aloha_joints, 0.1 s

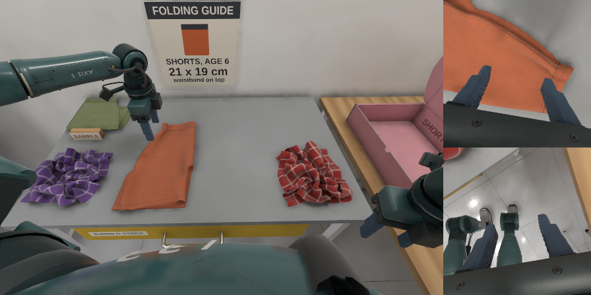R joints 90 56 -100 128 -97 82 -115, 351 -200 912, 1 -1 -100, 12 -99 1, 56. L joints 77 66 -88 90 -94 81 -44, 467 402 879, -1 -2 -100, 92 39 -1, 69. Torso joints 392. Base. Head 22 48. Camera 102 30 1318, 62 25 -74, 37 -93 0
[1.350, 1.159, -1.530, 1.566, -1.641, 1.409, -0.761, 0.63, 1.569, 0.974, -1.745, 2.226, -1.688, 1.440, -1.999, 0.51, 0.392, 0.000, 0.000, 0.000, 0.383, 0.837]

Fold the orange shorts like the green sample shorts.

[1.344, 1.048, -1.525, 1.413, -1.635, 1.411, -0.804, 0.60, 1.569, 0.975, -1.745, 2.226, -1.687, 1.439, -2.000, 0.51, 0.392, 0.000, 0.000, 0.000, 0.383, 0.837]
